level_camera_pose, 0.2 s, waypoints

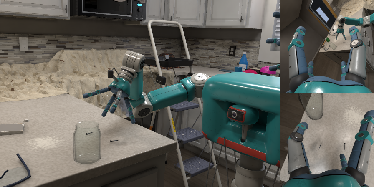R -101 267 913, -38 80 -47, -32 37 88, 119, tips 0 -67 124, 96 0 109, 0 66 124, -96 0 109. L 374 5 766, -96 7 26, 26 -2 97, 126, tips 0 73 123, 73 0 123, 0 -73 123, -73 0 123. Camera 372, 1 21 98, 100 -4 0
R475567478462580453468537588119t500500500i500500500m500500500r500500500 L594501441404507526526498597126t500500500i500500500m500500500r500500500

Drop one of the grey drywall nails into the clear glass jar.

R477567476467585459466530589091t500513499i499500501m500483499
